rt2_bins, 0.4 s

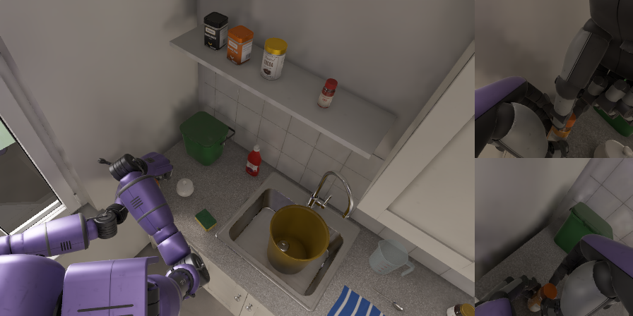R 776 -294 1019, 1 2 -100, 80 -60 0, 15, tips 25 53 217, 27 111 219, 12 79 110, -18 75 98, -39 74 89. L 771 -285 955, 40 -73 -55, -87 -49 1, 34, tips 28 -51 217, 41 -112 219, 11 -112 219, -18 -75 98, -39 -73 89. Camera -101 -496 2292, 61 -14 -78, -11 -99 8

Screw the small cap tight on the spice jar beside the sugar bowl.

0 128 128 128 128 128 113 255 128 128 128 128 128 128 128 128 128 128 128 128 128 128 128 128 128 128 128 128 128 225 128 128 128 128 128 128 128 128 128 128 128 128 128 128 128
